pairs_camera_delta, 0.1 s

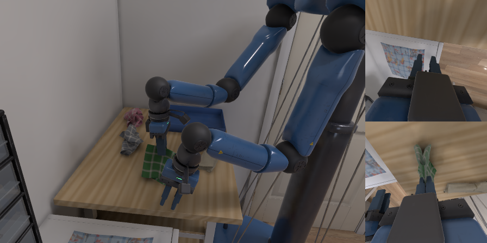R -71 101 833, 3 90 43, 15 -43 89, 6. L -39 229 687, -32 85 42, 93 36 -2, 22. Base. Camera 583, 6 -90 -44

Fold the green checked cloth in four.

R: position x=+1 y=-6 z=-2 rotation rx=+0.0 ry=+0.2 rz=-0.3 grip=-1 | L: position x=+0 y=+0 z=+0 | base forward=+0 left=+0 turn_left=+0.0
